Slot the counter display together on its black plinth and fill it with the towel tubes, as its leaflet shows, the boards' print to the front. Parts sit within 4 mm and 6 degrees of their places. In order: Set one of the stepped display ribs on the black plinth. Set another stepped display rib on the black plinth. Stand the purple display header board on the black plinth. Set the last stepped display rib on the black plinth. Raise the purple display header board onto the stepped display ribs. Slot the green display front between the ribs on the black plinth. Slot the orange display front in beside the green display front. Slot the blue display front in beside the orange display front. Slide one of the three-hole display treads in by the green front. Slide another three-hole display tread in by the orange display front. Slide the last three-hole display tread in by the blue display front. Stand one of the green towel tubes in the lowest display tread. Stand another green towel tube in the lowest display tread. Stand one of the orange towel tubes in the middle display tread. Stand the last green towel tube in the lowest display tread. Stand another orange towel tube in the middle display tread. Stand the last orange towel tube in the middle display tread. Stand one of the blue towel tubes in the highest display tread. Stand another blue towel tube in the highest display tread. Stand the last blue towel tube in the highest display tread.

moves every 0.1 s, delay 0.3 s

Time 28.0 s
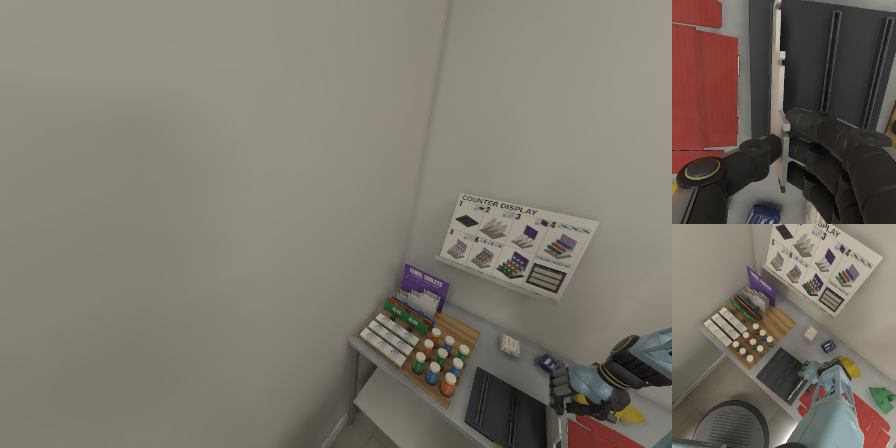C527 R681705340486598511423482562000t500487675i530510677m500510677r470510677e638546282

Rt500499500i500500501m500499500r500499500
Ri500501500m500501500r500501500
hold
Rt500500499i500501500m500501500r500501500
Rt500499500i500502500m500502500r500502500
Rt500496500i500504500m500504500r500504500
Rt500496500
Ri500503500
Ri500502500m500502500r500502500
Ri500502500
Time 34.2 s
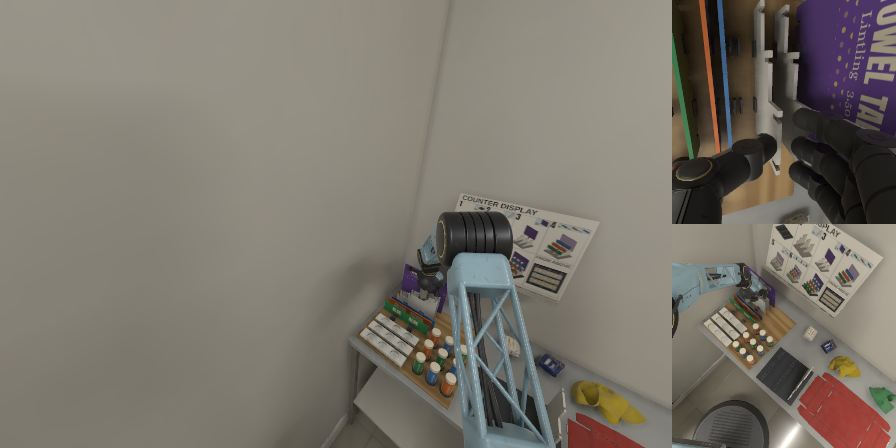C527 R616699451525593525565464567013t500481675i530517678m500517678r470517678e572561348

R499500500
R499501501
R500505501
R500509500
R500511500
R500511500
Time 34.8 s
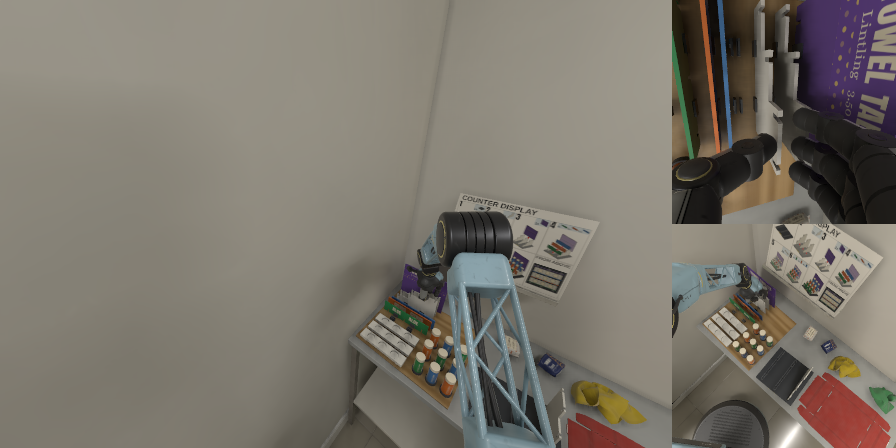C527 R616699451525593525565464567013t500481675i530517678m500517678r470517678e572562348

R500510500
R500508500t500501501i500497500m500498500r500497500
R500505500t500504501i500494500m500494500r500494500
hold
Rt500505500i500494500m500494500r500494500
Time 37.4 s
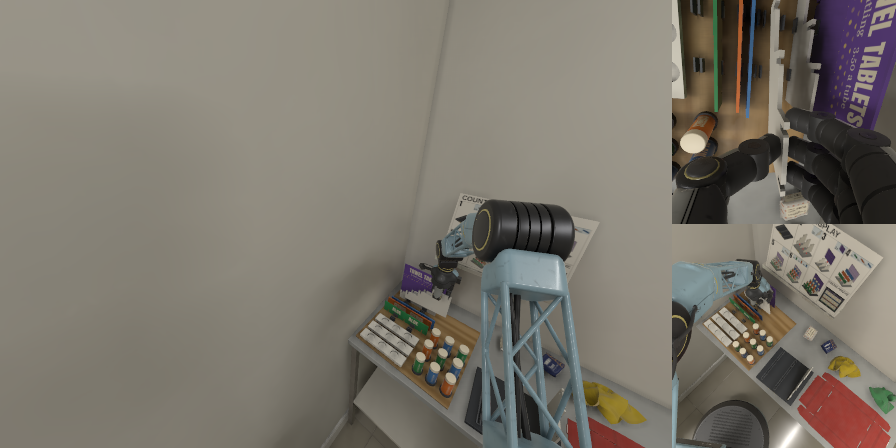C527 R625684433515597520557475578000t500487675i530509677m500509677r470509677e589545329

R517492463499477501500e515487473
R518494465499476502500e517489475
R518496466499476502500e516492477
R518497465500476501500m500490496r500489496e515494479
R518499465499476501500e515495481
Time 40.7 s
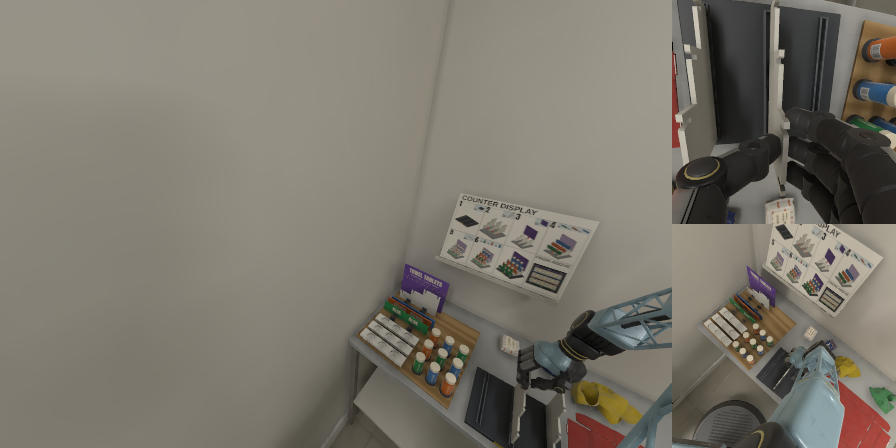C527 R664701355482598509424480562000t500487675i530509677m500509677r470509677e633544289

R501504502
R502503502
R500502500501500499500
R498503498502500498500
R497503497503500498500
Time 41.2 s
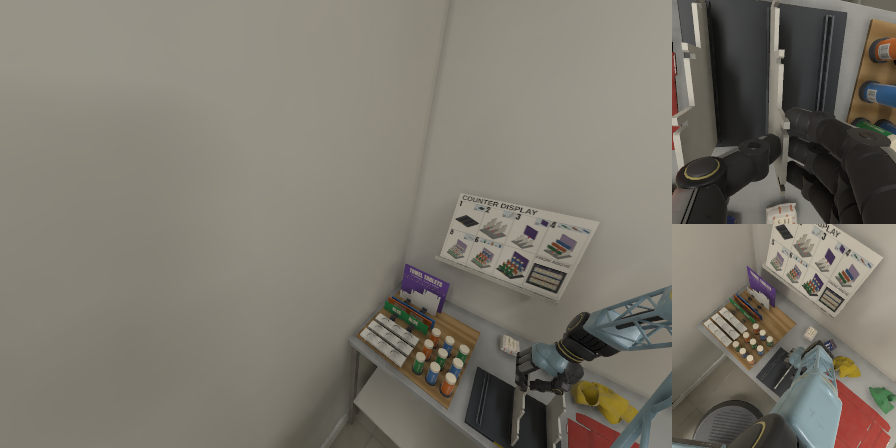C527 R665703355482598509424481562000t500487675i530509677m500509677r470509677e634546290

R498503498
R499504498501500499500
R499505499
R500500500
hold
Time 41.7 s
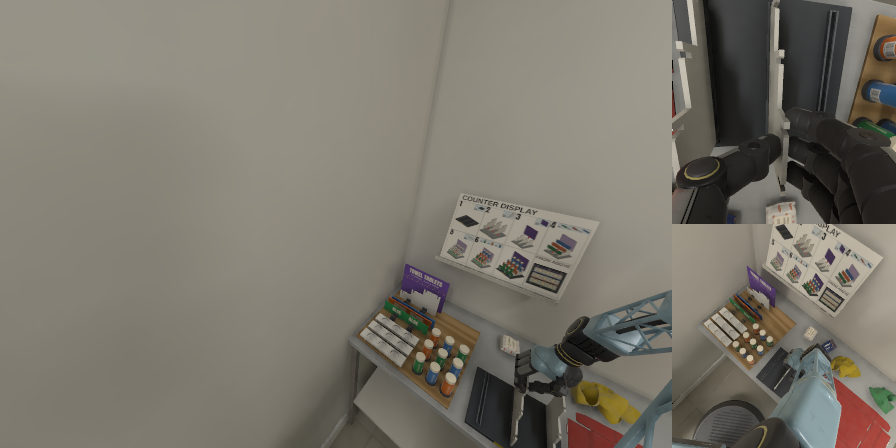C527 R664705355485598512424480561000t500487675i530509677m500509677r470509677e634545289

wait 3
R500500500
Rt500514493i500493497m500494498r500493497
Rt500502499i500499500m500499500r500499500
Rt500499500i500501500m500501500r500501500
R500500500500501500500
Ri500501500m500501500r500501500
Rt500499500i500501500m500501500r500501500
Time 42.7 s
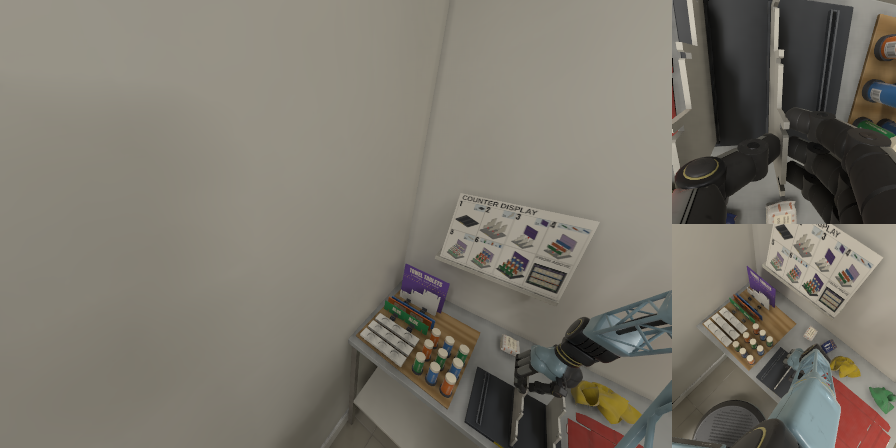C527 R664705354485598512423481561002t500485676i530510678m500510678r470510678e633545289

Rt500496500i500504500m500504500r500504500
Rt500495500i500506500m500506500r500507500
Rr500505500
Rt500498500
R500497500
R500489500
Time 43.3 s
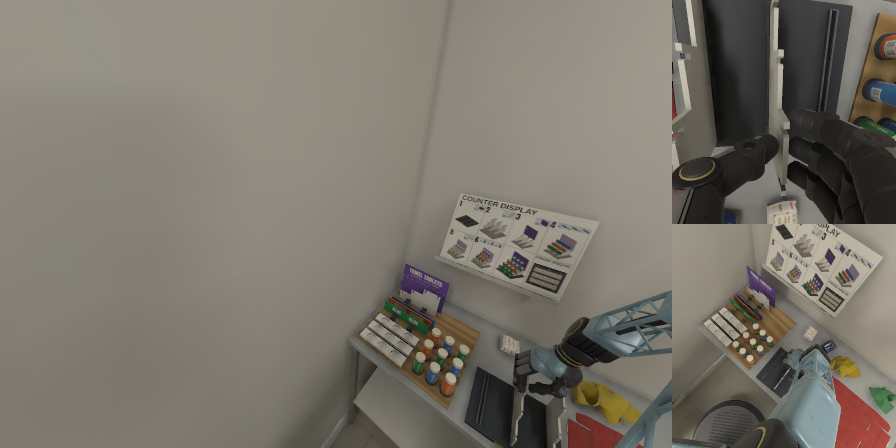C527 R664705354485598512424481562011t500481676i530515678m500515678r470516678e633545289

R501480499
R503473499
R503470501500502501500i500502500m500501500r500501500
R502467506501507502500t500499500
R496470513501512502500i500501500
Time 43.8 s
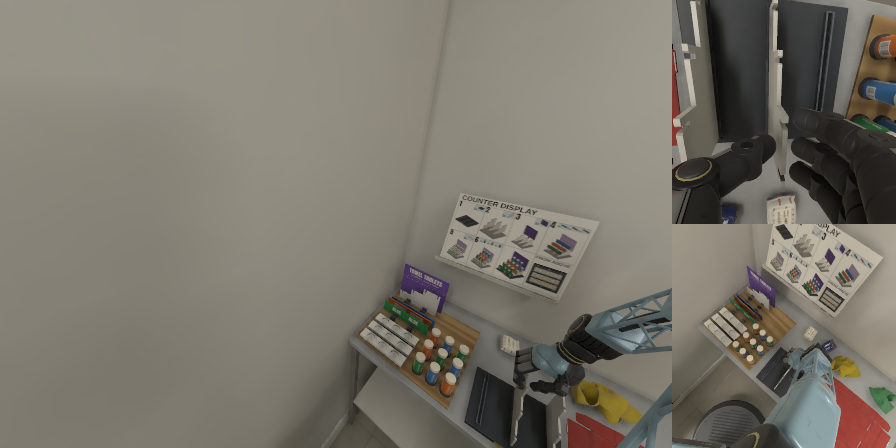C527 R664699354485598512424481562014t500480676i530517678m500517678r470517678e630541286

R487478524501518501500
R479487535500521500500
R472496541500522500500
R468500542500523500500
R467502542500521500500
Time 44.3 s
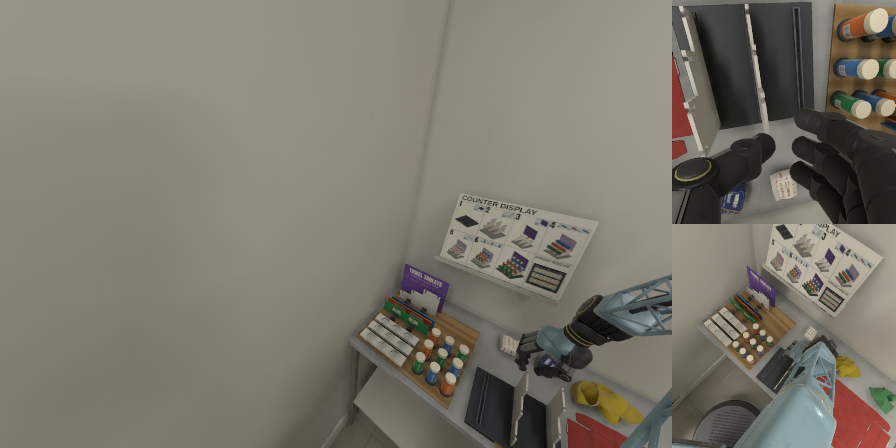C527 R662684362487598517440478577016t500479676i530518678m500518678r470518678e619534287

R467502542500518500500
R467503543500517500500e486504522
R465502545500516499500e494506518
R464501546501514499500e495508519
R463499547501511500500e492509522
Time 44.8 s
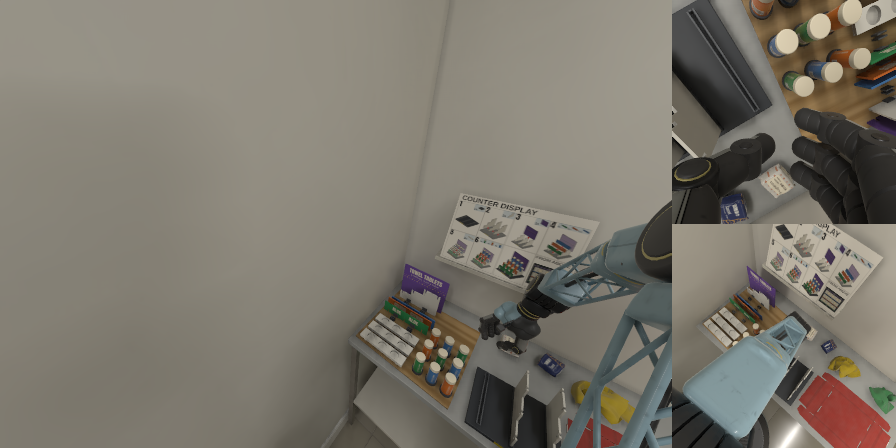C527 R645684385494598520474479594016t500479676i530518678m500518678r470518678e608535302

R462498547500508500500e484509527
R461496549500506500500
R460494551500505500500
R462492552500504500500
R465490554500504500500
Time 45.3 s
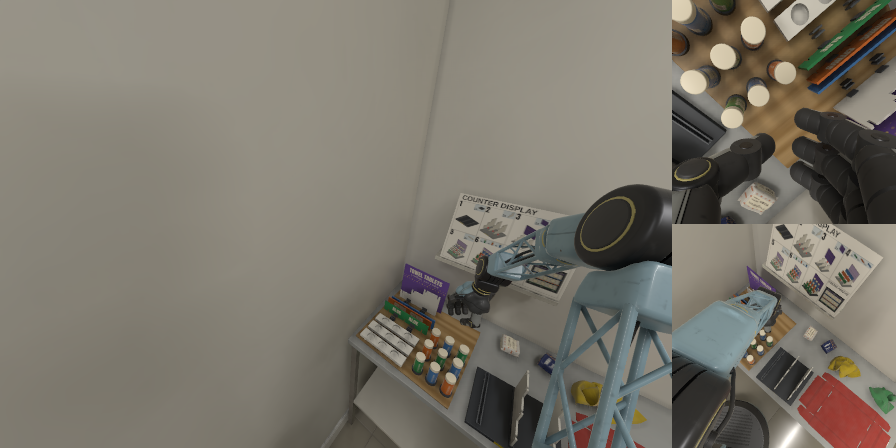C527 R625684411499598521494479598016t500479676i530518678m500518678r470518678e601540316

R469489556500506500500
R474488558501509499500
R484488558501515499500
R496489557501521500500
R510492554502527500500
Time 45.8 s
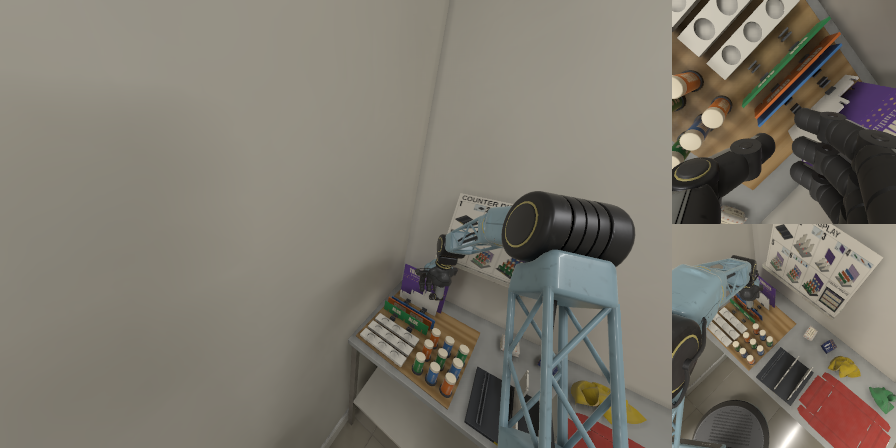C527 R606679441501598520504480598016t500479676i530518678m500518678r470518678e588549333

R520495549502532499500
R524500541502532499500
R525506533502529498500
R520512520502520498500
R511516509501510499500
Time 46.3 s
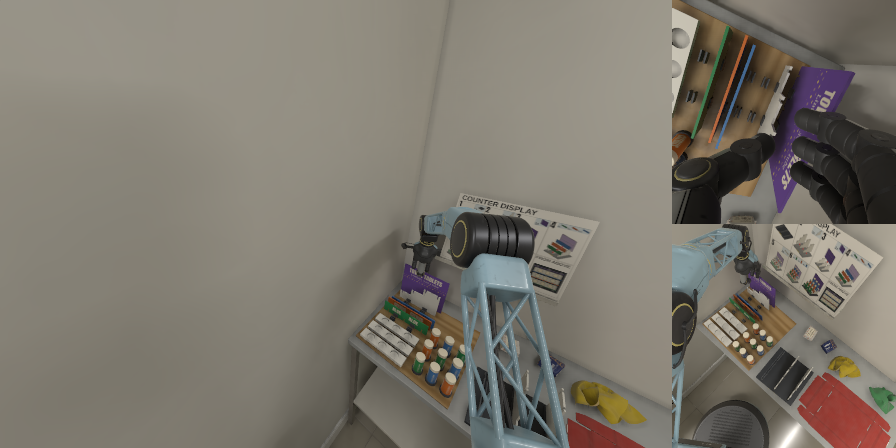C527 R609674470510598518549479585016t500479676i530518678m500518678r470518678e579570352

R504512502
R502505500501501500500
hold
hold
hold
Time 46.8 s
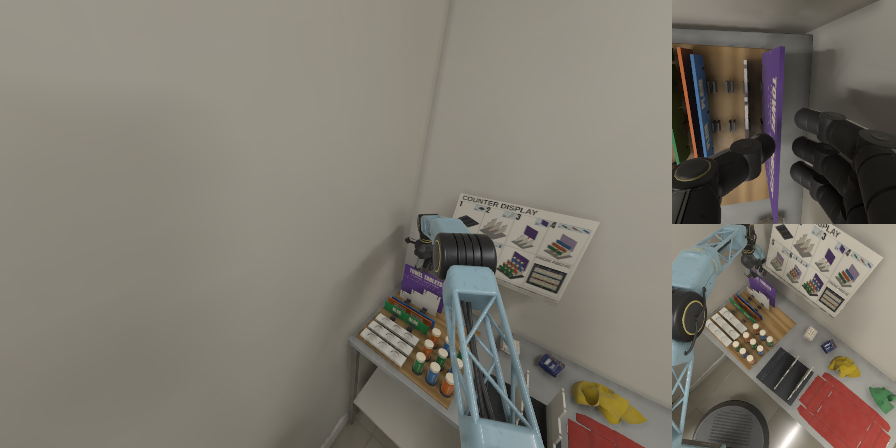C527 R615680477516597516568478570016t500479676i530518678m500518678r470518678e578580358

R502502497
R502503496r500501500
hold
R502503498
R502506498r500499500
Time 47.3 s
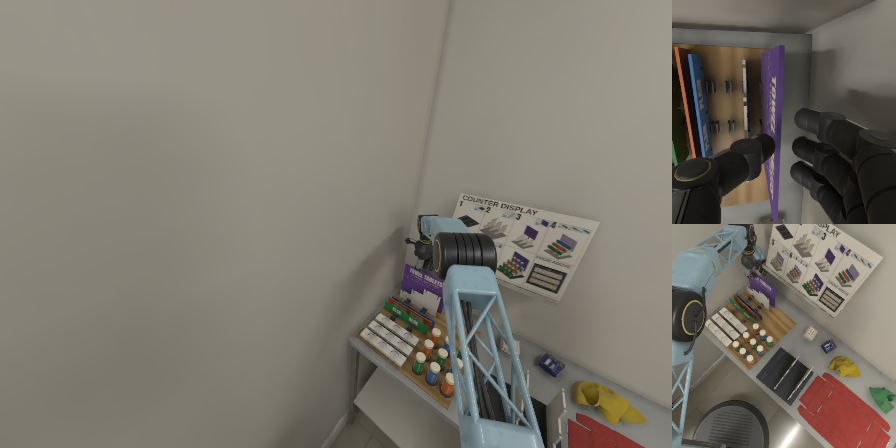C527 R616680477516597516568477570016t500479676i530518678m500518678r470519678e578580358

R502509498
R502512499
R502512499r500499500
R502511499r500499500
R502509499t500502500i500499500m500499500r500498500
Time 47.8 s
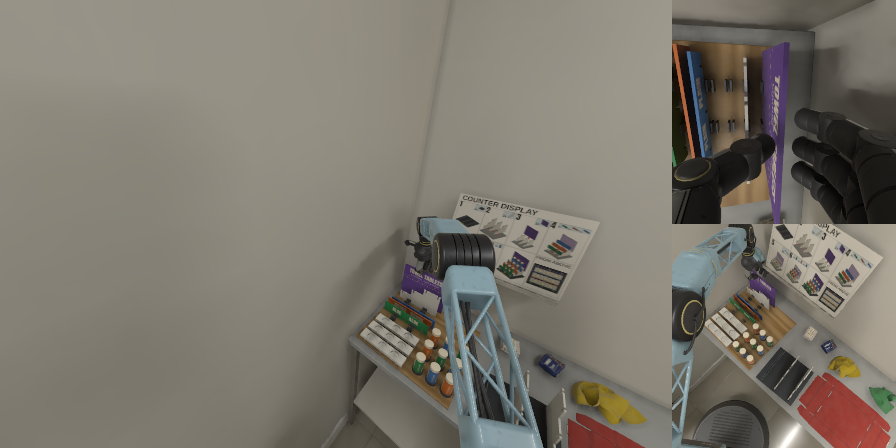C527 R616683477517597515568477570016t500479676i530518678m500518678r470519678e577581359

R502506499t500505500i500495500m500496500r500495500
R502504499r500495500
R502503499t500505500i500495500m500496500r500495500
Rt500505500i500495500m500496500r500495500
Rt500505500i500495500m500496500r500495500
